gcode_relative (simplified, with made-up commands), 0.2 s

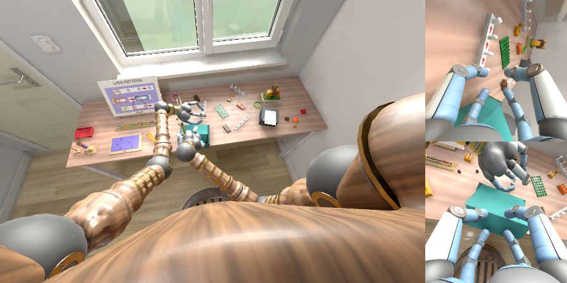R 515 19 911, 62 -10 -78, -48 -83 -29, 59, tips 0 -39 179, 39 0 179, -1 39 179, -37 0 179. L 726 -71 828, 5 -83 -56, 73 -36 59, 57, tips 0 38 179, 38 0 179, 0 -38 179, -38 0 179. Base. Camera 96 -13 1710, 42 -9 -90, -22 -98 0

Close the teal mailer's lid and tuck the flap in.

T1 G91 G1 X1.9 Y-1.8 Z-3.7 A6.0 B-4.2 C1.6 S62.4
T1 M100 (ring) -2.2 0.4 1.0
T2 G91 G1 X0.0 Y0.0 Z0.0 A0.0 B0.0 C0.0 S58.6
